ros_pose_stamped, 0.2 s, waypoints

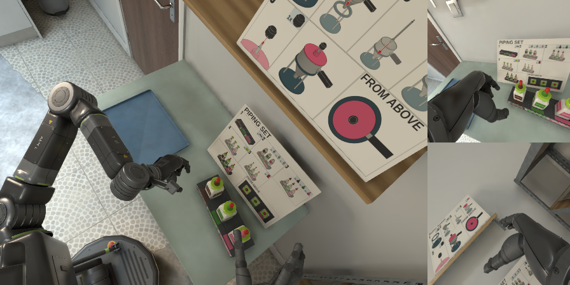R 531 -122 553, 63 77 11, 73 -63 26, 96, tips 15 -12 123, 21 106 124, 4 106 125, -13 107 122, -28 104 102. L 477 138 287, 30 -32 -90, -73 -69 0, 32, tips 15 -14 125, 15 -79 126, 6 -43 74, -10 -40 66, -21 -39 60. Base. Camera 359 -83 1067, 30 34 -89, 88 -45 13
right_pose: {position: {x: 0.5305, y: -0.1216, z: 0.5530}, orientation: {x: -0.559, y: -0.362, z: -0.710, w: 0.229}}
right_gripper: {position: 0.0960}
right_thumb: {thumb_x: 0.0150, thumb_y: -0.0120, thumb_z: 0.1231}
right_index: {index_x: 0.0211, index_y: 0.1057, index_z: 0.1242}
right_middle: {middle_x: 0.0039, middle_y: 0.1063, middle_z: 0.1253}
right_ring: {ring_x: -0.0125, ring_y: 0.1067, ring_z: 0.1216}
right_little: {little_x: -0.0281, little_y: 0.1044, little_z: 0.1022}
left_pose: {position: {x: 0.4769, y: 0.1378, z: 0.2873}, orientation: {x: 0.895, y: -0.385, z: 0.206, w: 0.089}}
left_gripper: {position: 0.0321}
left_thumb: {thumb_x: 0.0148, thumb_y: -0.0139, thumb_z: 0.1247}
left_index: {index_x: 0.0150, index_y: -0.0787, index_z: 0.1256}
left_middle: {middle_x: 0.0062, middle_y: -0.0433, middle_z: 0.0737}
left_ring: {ring_x: -0.0099, ring_y: -0.0404, ring_z: 0.0656}
left_little: {little_x: -0.0210, little_y: -0.0389, little_z: 0.0597}
base: {forward: 0.0000, left: 0.0000, turn_left: 0.000}

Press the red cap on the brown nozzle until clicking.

finished: true
